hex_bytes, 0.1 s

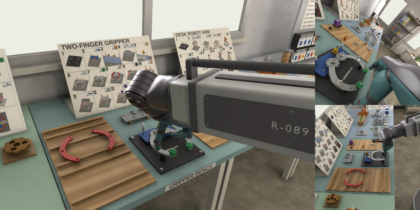R 67 424 567, 1 100 3, 84 -2 54, 59, tips 15 -6 122, 16 100 120, 6 36 87, -8 32 78, -18 32 70. Base. Camera 510, 2 48 88, 100 -5 0

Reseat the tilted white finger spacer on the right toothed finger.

80A8157DB7F182884081E7FC82A8018007D1809800800800800800800800800800800800800
